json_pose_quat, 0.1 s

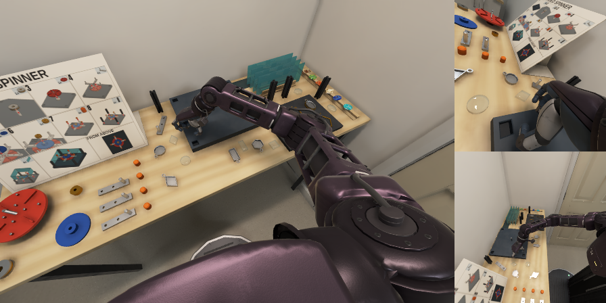R 525 -21 897, -12 8 -99, 59 80 0, 28, tips 13 11 90, 13 67 92, 5 37 63, -8 34 56, -18 33 50. Base. Camera 117 -25 1391, 50 -17 -85, -33 -95 0
{"arm": {"position": [0.525, -0.021, 0.897], "rotation": [0.069, -0.312, -0.947, -0.022], "gripper": 0.028, "thumb": [0.013, 0.011, 0.090], "index": [0.013, 0.067, 0.092], "middle": [0.005, 0.037, 0.063], "ring": [-0.008, 0.034, 0.056], "little": [-0.018, 0.033, 0.050]}, "base": [0.000, 0.000, 0.000]}

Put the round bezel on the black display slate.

{"arm": {"position": [0.528, 0.035, 0.895], "rotation": [0.078, -0.213, -0.974, -0.019], "thumb": [0.013, 0.012, 0.091], "middle": [0.005, 0.037, 0.062], "ring": [-0.009, 0.034, 0.056]}}
